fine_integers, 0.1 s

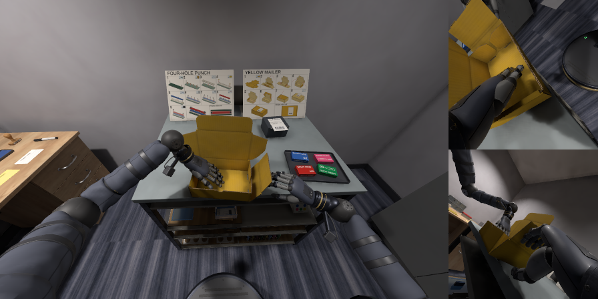R 423 -189 915, 43 73 -53, 21 49 85, 56, tips 15 11 124, 21 82 126, 4 82 125, -12 82 121, -27 84 109. L 492 98 875, 4 23 -97, 9 97 23, 29, tips 56 -104 74, 27 -143 97, 4 -153 102, -17 -145 97, -40 -123 85. Base. Head -2 44. Camera 130 -4 1410, 72 -2 -69, -3 -100 0
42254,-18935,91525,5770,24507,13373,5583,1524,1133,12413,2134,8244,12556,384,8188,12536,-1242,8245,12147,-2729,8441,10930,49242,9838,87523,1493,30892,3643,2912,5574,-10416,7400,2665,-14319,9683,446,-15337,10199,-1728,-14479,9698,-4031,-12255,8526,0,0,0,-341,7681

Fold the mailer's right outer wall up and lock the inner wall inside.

43247,-18058,91608,5801,24767,13574,5605,1532,1144,12416,2130,8405,12565,379,8208,12539,-1246,8193,12155,-2731,8445,10930,49233,10416,86588,1505,30887,4641,1401,5496,-10381,7438,2669,-14282,9652,540,-13520,11894,-1726,-14511,9668,-4038,-12312,8470,-1,0,1,-334,7682
